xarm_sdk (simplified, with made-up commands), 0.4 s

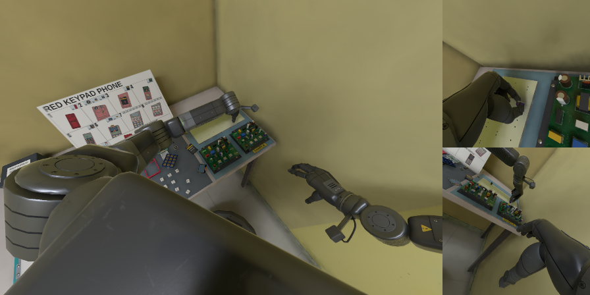R 330 -148 905, 19 23 -95, 63 72 30, 96, tips 15 -12 123, 21 106 124, 4 106 125, -13 107 122, -28 104 102. L 586 212 832, 0 0 -100, -96 -27 0, 1, tips 15 -35 124, 16 -58 125, 7 -44 73, -10 -40 65, -21 -39 59. Base. Head 26 57. Camera 59 30 1423, 48 24 -85, 44 -90 -1
right.set_servo_cartesian([330.0, -148.2, 904.8, 162.6, -0.2, 138.9])
right.set_gripper_position(850)
right.move_thumb(15.0, -12.0, 123.1)
right.move_index(21.1, 105.7, 124.2)
right.move_middle(4.0, 106.3, 125.3)
right.move_ring(-12.5, 106.7, 121.6)
right.move_little(-28.1, 104.4, 102.2)
left.set_servo_cartesian([586.3, 211.5, 832.0, -179.9, -0.1, -74.5])
left.set_gripper_position(5)
left.move_thumb(15.1, -35.0, 124.1)
left.move_index(16.0, -57.6, 125.4)
left.move_middle(6.6, -43.5, 73.2)
left.move_ring(-10.0, -39.9, 64.7)
left.move_little(-21.4, -39.0, 58.7)
base.move(0.0, 0.0, 0.0)
head.move(25.8, 57.2)

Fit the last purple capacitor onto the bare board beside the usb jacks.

right.set_servo_cartesian([330.4, -148.0, 904.6, 162.7, -0.2, 138.9])
right.move_ring(-12.6, 106.7, 121.6)
left.set_servo_cartesian([582.3, 209.8, 852.0, -180.0, 0.0, -74.5])
left.set_gripper_position(0)
left.move_thumb(16.0, -45.5, 120.4)
left.move_index(17.8, -46.0, 121.5)
left.move_middle(6.6, -43.5, 69.0)
left.move_ring(-10.0, -39.9, 60.7)
left.move_little(-20.4, -40.0, 55.7)
